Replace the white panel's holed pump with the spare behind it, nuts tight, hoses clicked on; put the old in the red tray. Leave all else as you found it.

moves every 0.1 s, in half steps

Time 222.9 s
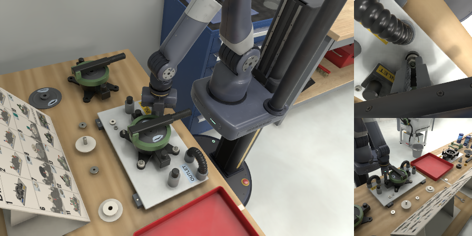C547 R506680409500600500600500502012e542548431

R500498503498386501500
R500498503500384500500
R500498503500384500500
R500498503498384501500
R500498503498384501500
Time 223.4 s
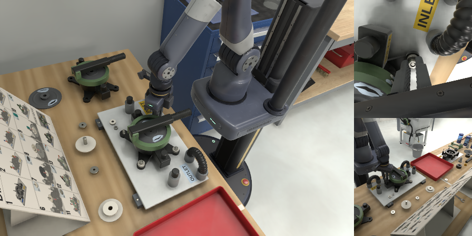C547 R506680409500600500535500593012e542548431

R500498503498386501500
R500498503500392503510
R500498503501432502505
R500500503500476500500
R500500500
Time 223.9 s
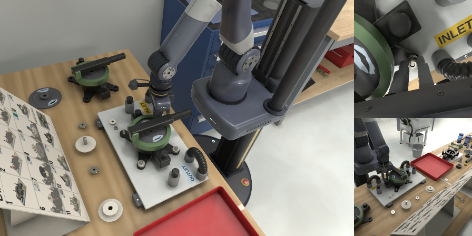C547 R506680410500600500473500596017e542548431

R500500500500508500500
R500498500500550500500
R501500502500594500500
R501500502500610500500
R501500502500612500500
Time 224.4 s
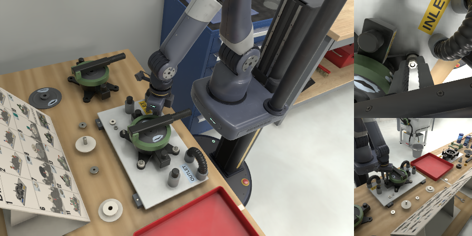C547 R506680410500600500530500595017e542548431

R498498501500614500500
R498498501502616499500
R500500500502616499500
R501500502500616500500
R501500502500614500500
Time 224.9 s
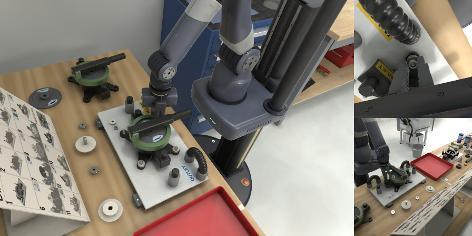C547 R506680410500600500600500507017e542548431

R501498502500614500500
R500498500500616500500
R500500500500616500500
R501500502499614498500
R501500502499616498500
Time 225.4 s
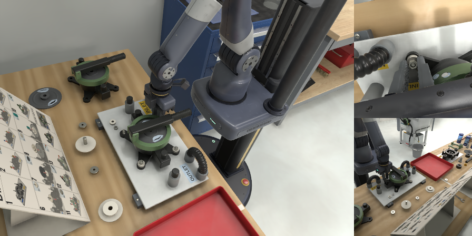C547 R506680410500600499552500415017e542547431

R500498503502616499500
R498500501502616499500
R500500500500616500500
R501500502500614500500
R501498502500612500500
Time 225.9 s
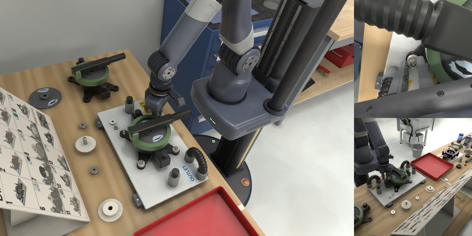C547 R506680410500600500449500414017e542548431

R501498502500616500500
R500500500500616500500
R500500500500616500500
R498500501500614500500
R501498502500608500491
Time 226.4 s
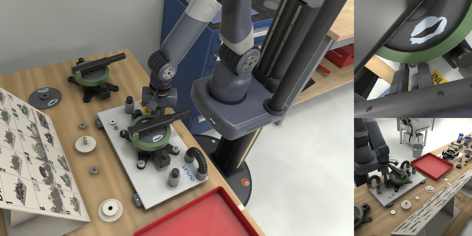C547 R506680410500600500400500505017e542548431

R501498502500568500500
R501498502500524500500
hold
R501500502500492500500
R501498502500450500496
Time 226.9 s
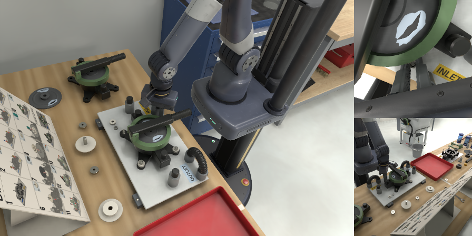C547 R506680410500600500402500518012e542547431

R501498502500408500500
R501498502500390500500
R501498502500386500500
R501498502500384500500
R501498502500384500500
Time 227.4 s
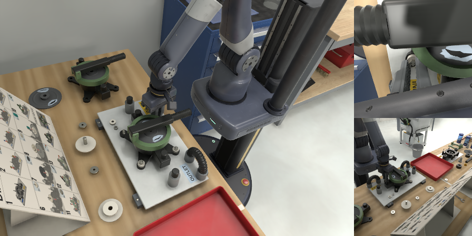C547 R506680410500600500428500431012e542547431

R501498502500386500500
R501498502500386500500
R501498502500386500500
R501498502500386500500
R501498502500386500500
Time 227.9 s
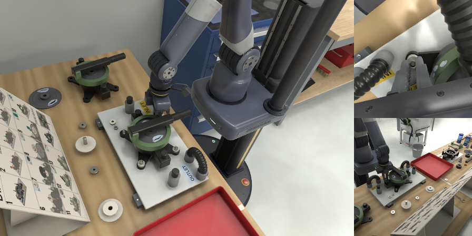C547 R506680410500600500537500407012e542547431

R501498502500384500500
R501498502500384500500
R501498502500384500500
R500498503500384500500
R500498503500384500500
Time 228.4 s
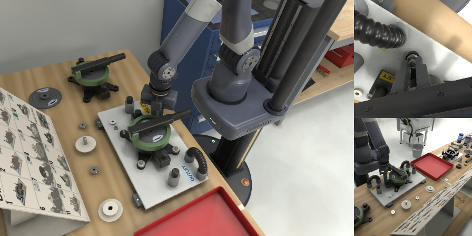C547 R506680409500600500600500491012e542547431

R500498503498384501500
R500498503498386501500
R500496503500384500500
R500496503501382502500
R500496503500384503500
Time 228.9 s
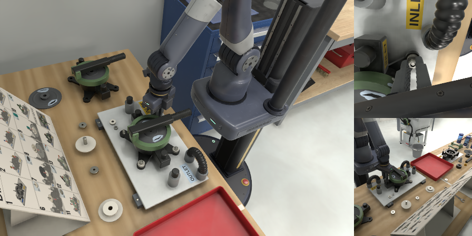C547 R506680410500600500554500584012e542547431

R500496503498386501500
R500496503498386501500
R500500503500392500500
R501500502500434500500
R500500500500476500500
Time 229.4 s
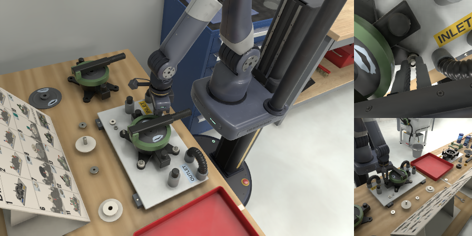C547 R506680410500600500475500597012e542547432

hold
hold
R500484503
R500464503
R500444503500504500500
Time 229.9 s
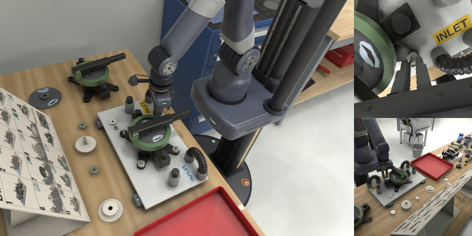C547 R506674410500600500474500597012e545546434

R498434501500510500500
R488448502500532500500
R478472505500558500500
R471490505499580498500
R468498505500590500500
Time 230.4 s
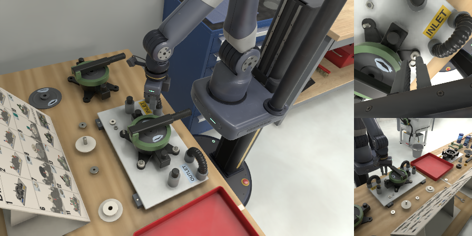C547 R501665411500600499523501597012e552543438

R468500508502592499500
R468500508502594499500
R467500506500596500500
R467500506500596500500
R467498506500596500500
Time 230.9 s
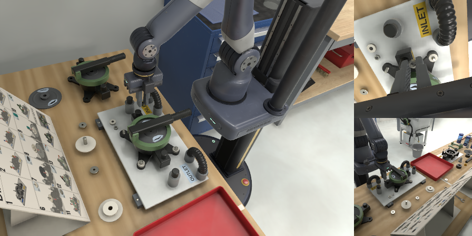C547 R492665412500600499591500542012e546545437

R468500508502596499500
R468500508502594499500
R467500506501596502500
R468500508501598502500
R469498507500596500500
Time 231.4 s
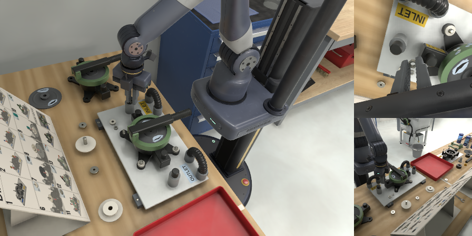C547 R484665414500600500593500462012e540547437

R467498506500596500500
R467500506500596500500
R468500508500596500500
R468498508500596500500
R468498508500596500500
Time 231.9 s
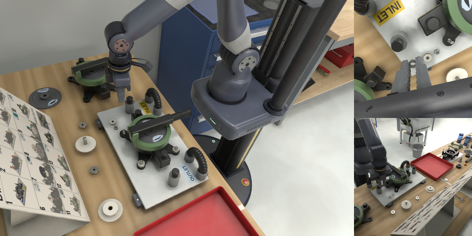C547 R474665416500600500518500402012e534550437

R467500506500598500500
R468500505500594500500
R468500508500594500500
R468498508500596500500
R469502507500592500500
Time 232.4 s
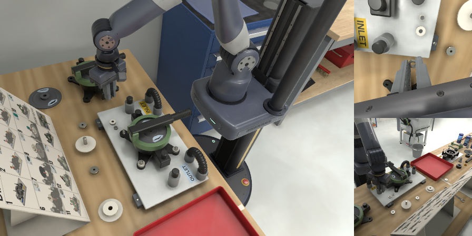C547 R465665417500600500441500419012e528553437

R475518504500574500500
R485536504500550500500
R493562503500526500500
R498580501
R501570502
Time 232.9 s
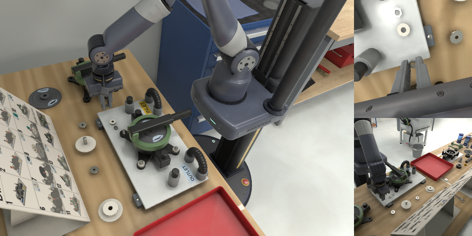C547 R461680418501600500414501450012e519560435

R503544500
R501524502
R501512502
R501504502
R501502502500500500516
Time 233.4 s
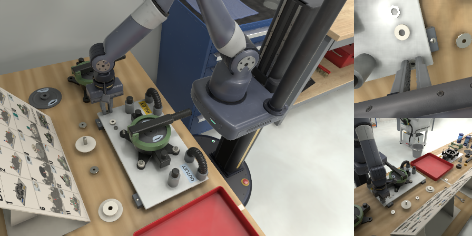C547 R461686418500600500414500450012e515563434

hold
hold
hold
hold
hold
R502484499
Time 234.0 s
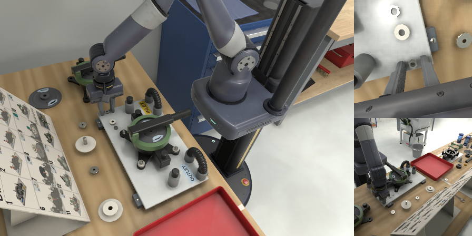C547 R461686418500600500414500450028e515563434

R502464499
R501434502
R504416502
R516420500500504500500
R532442495500508500500
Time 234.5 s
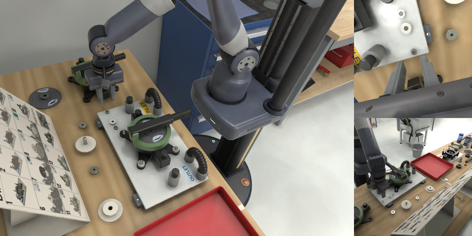C547 R463669418500600500413500451028e525555436

R561470490500512500500
R588488485500516500500
R601498483500520500500
R606500482500522500500
R607500483499522498500
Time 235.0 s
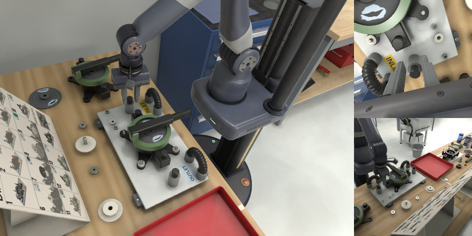C547 R483665414499600500407499463028e542547437

R601500483500520497500
R586510485502516499500
R565524489500514500500
R537550496
R514570499
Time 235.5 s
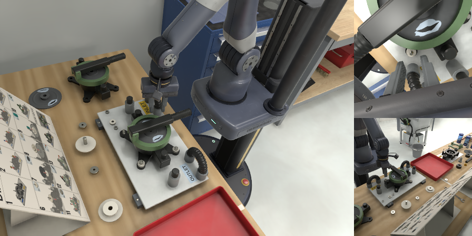C547 R506671410499600500402499479028e549544436

R503564500
R501544502
R501524502
R501512502
R498506501
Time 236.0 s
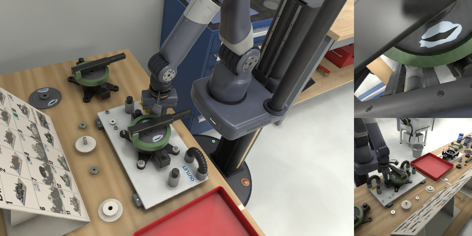C547 R506682410500600500402500479028e540548430

R498502501500502500500
hold
R501500502500500500500
R501500502500500500487
hold
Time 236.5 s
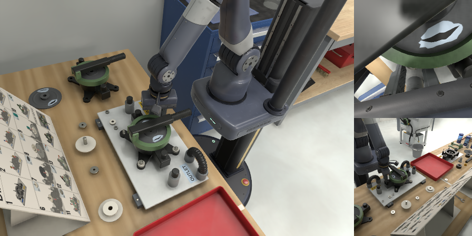C547 R506683410500600500402500479023e539549430

hold
hold
hold
R500500500500500500495
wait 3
R501484502
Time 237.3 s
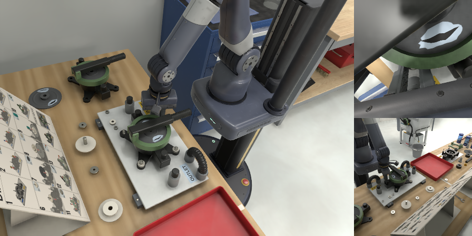C547 R506683410500600500402500479020e539549430

R501466502
R501442502
R496426501500498500500
R481434502500494500500
R461456503499492498500
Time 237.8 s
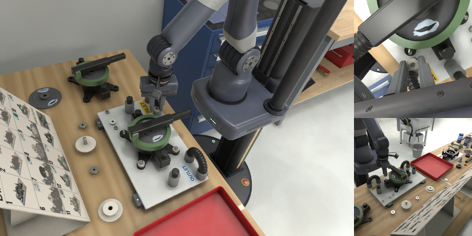C547 R503667410500600500403500477020e551543437

R433478505499486498500
R411492507500480500500
R401500508501478502500
R400500506501478502500
R401500508500478500500
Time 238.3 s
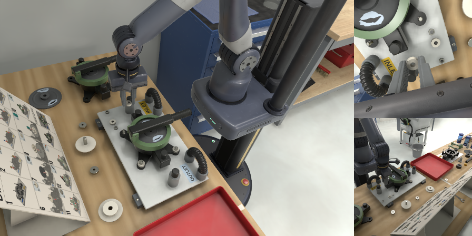C547 R478665412501600500409501459020e538548436

R408504507498480501500
R431520507500486503500
R455540505501490502500
R478562502
R496578501
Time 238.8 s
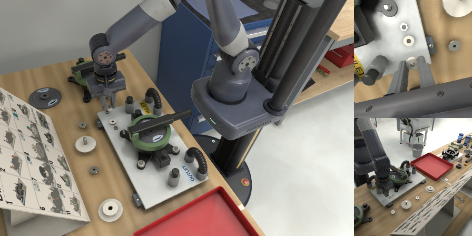C547 R464674413501600500414501450020e523557433

R503564500
R503542500
R503522500
R503512500
R501506502
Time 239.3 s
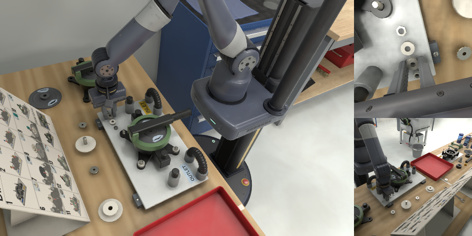C547 R465685413500600500414500450020e517562431

R501502502498500501510
R501500502498500501508
R501500502500500500500
hold
hold
hold
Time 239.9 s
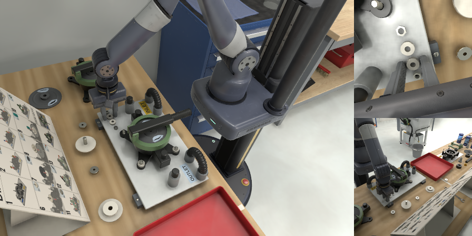C547 R465685413500600500414500450028e517562431

R501482502
R501464502
R501436502
R501414502
R500400500
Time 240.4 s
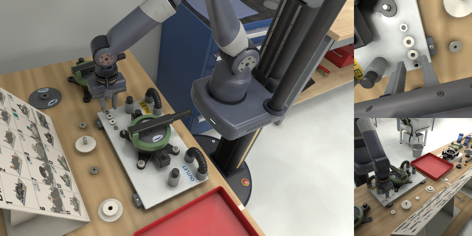C547 R465672413500600500414500450028e524556433

R503406497500500500490
R512426486500504500500
R523450468500510500500
R537476444502518499500
R551492426500524497500
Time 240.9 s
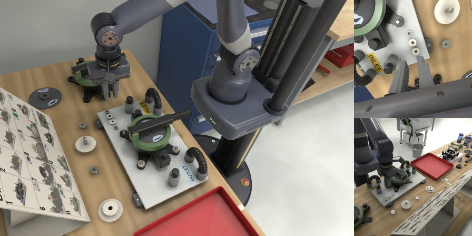C547 R469655405500600500410500457018e535550434

R557500418499526498500
R559500417500528500500
R559498417500528500500
R559498414499528498500
R558500415499528498500
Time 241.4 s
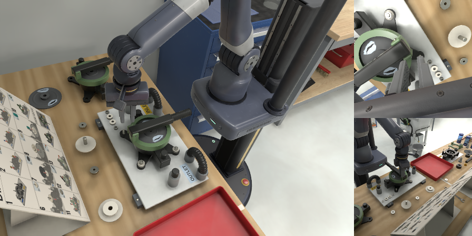C547 R484655384500600500402500479018e541549425

R556502419500526500500
R547510431500522500500
R534522450497516500500
R519548472497510500500
R508568491
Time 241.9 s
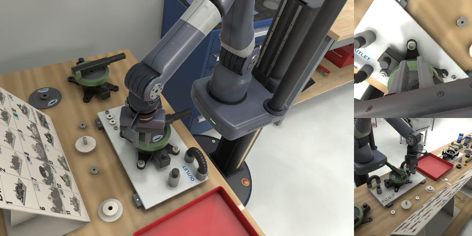C547 R496661365500600500400500500018e542552416

R503560500
R501542502
R500520503
hold
hold
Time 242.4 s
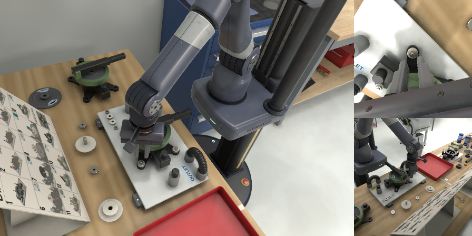C547 R496671365500600500400500500018e539556412

hold
hold
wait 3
R501512502
R501528502
R503534500
